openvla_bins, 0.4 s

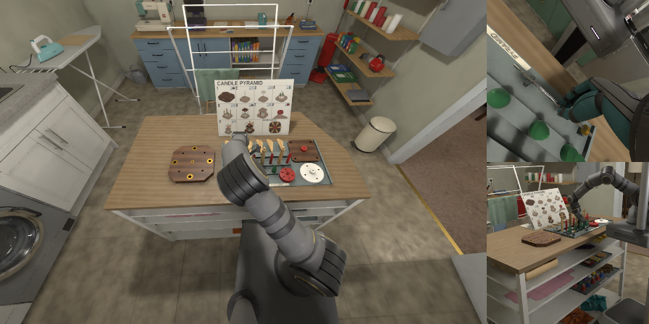R 3 79 764, -1 35 94, 4 94 -35, 3, tips 13 32 104, 20 47 106, 6 47 105. Base. Camera 709, 0 -58 -81

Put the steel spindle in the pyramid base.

107 127 95 111 196 180 0 128 128 128 128 128 128 128 128 128 128 128 128
